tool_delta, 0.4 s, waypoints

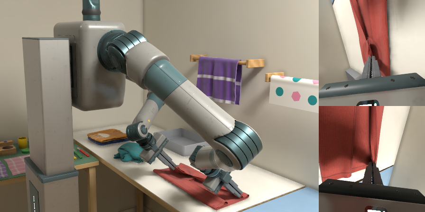R 306 602 1279, 61 69 40, 57 -73 38, 3. L 62 577 1491, 58 72 39, -60 70 -39, 3. Base. Camera 631, 0 20 98, 100 -1 0

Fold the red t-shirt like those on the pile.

R500495501493500500499 L500516509506500500498
